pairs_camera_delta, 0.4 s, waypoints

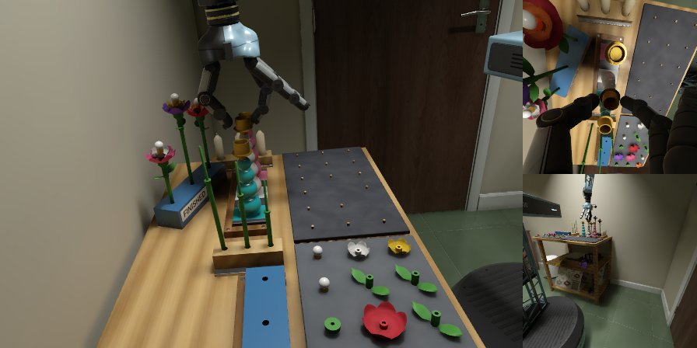R -42 -118 785, 14 88 46, 99 -17 1, 35, tips 0 -30 175, 30 122 160, 0 28 178, -30 124 158. Base. Camera 1252, -10 -88 -46

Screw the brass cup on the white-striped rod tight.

position x=+1 y=+1 z=-1 rotation rx=-4.1 ry=-37.5 rz=-19.5 thumb thumb_x=+0 thumb_y=+0 thumb_z=+0 index index_x=+0 index_y=+4 index_z=-4 middle middle_x=+0 middle_y=+0 middle_z=+0 ring ring_x=+0 ring_y=+0 ring_z=+0 | base forward=+0 left=+0 turn_left=+0.0
